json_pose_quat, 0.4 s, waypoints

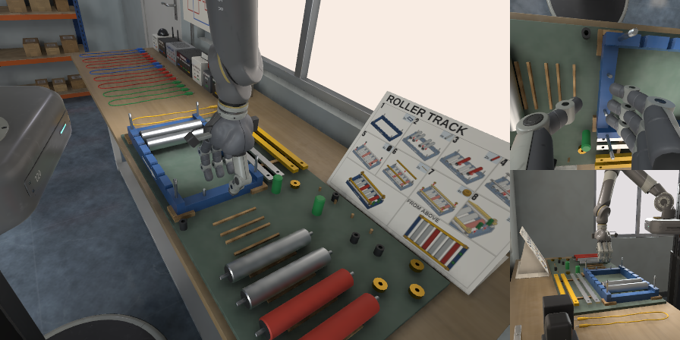R 446 175 923, -2 8 -100, -34 94 8, 42, tips 0 -34 176, 30 32 178, 0 32 178, -30 32 178. Base. Camera 341 -391 1363, 24 78 -58, 97 -24 8
{"arm": {"position": [0.446, 0.175, 0.923], "rotation": [0.005, 0.172, -0.984, -0.041], "gripper": 0.042, "thumb": [0.000, -0.034, 0.176], "index": [0.030, 0.032, 0.178], "middle": [0.000, 0.032, 0.178], "ring": [-0.030, 0.032, 0.178]}, "base": [0.000, 0.000, 0.000]}

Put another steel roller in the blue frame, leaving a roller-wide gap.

{"arm": {"position": [0.499, 0.027, 0.925], "rotation": [-0.010, 0.173, -0.983, 0.063], "middle": [0.000, 0.031, 0.178]}}
